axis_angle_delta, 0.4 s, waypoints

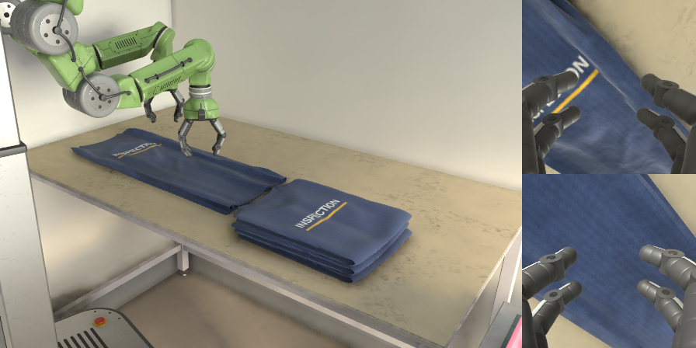R 378 -168 106, 0 0 -100, -86 50 0, 55, tips 18 -36 147, 18 35 147, -18 36 147, -18 -35 147. L 447 159 105, 0 1 -100, 86 -51 0, 55, tips 18 35 146, 18 -36 146, -18 -36 147, -18 36 146. Base. Camera -369 -1339 631, 58 71 -40, 78 -63 2

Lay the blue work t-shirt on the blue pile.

right position: -6.2 7.4 -1.0; rotation: 0.01 0.02 -1.00 25.1; gripper: 5.6; thumb: 0.0 0.0 0.0; index: 0.0 0.0 0.0; middle: 0.0 0.1 0.0; ring: 0.0 0.0 0.0
left position: 1.6 -7.4 -0.9; rotation: -0.01 0.00 -1.00 24.9; gripper: 5.6; thumb: 0.0 0.0 0.0; index: 0.0 0.0 0.0; middle: 0.0 0.0 0.0
